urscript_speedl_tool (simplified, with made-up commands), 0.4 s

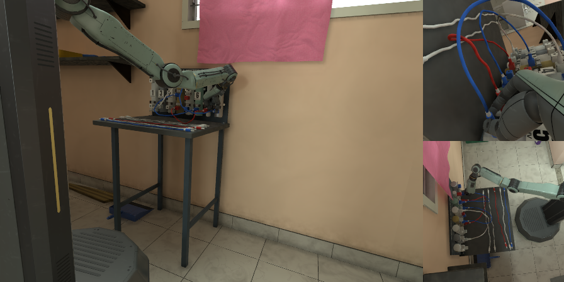R 19 85 1354, 24 83 50, -90 0 43, 0, tips 21 42 148, 22 69 150, 8 54 76, -13 51 67. Base. Camera 887, 1 20 98, 100 -5 0

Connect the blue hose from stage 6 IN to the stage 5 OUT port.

speedl(in_tool([-0.006, -0.003, 0.004, 0.00, 0.00, 0.00]), a=5)
rq_move(255)
set_thumb([-0.002, -0.009, 0.004])
set_index([-0.002, 0.009, 0.004])
set_middle([0.000, 0.000, 0.000])
set_ring([0.000, 0.000, 0.000])
set_base([0.000, 0.000, 0.000])
